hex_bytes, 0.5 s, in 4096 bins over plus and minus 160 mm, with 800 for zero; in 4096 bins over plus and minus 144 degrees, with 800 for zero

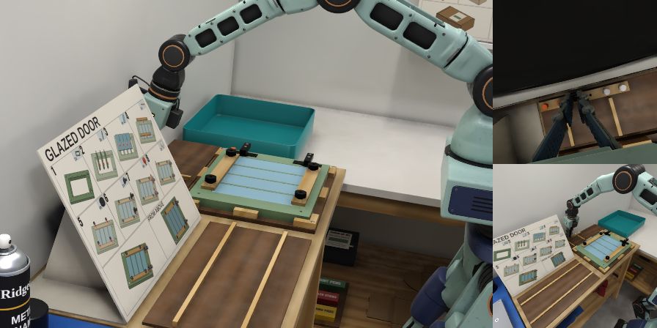R -180 651 1631, -27 96 6, 22 0 98, 11. Base. Camera 1534, 3 35 93, 100 -9 0

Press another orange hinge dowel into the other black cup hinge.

80086462D800800800FFD800800800
